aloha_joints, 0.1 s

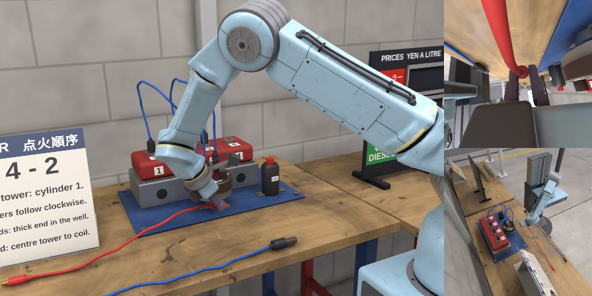R joints 38 51 -20 95 -31 61 -63, 308 -446 82, -51 -7 -85, 9 -100 3, 16. Torso joints 540. Base. Camera 615 355 489, -36 -89 -29, -92 38 -4
[0.664, 0.894, -0.351, 1.656, -0.544, 1.070, -1.105, 0.23, 0.540, 0.000, 0.000, 0.000]

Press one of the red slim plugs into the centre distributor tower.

[0.751, 0.690, -0.278, 1.880, -0.425, 0.818, -1.093, 0.00, 0.540, 0.000, 0.000, 0.000]
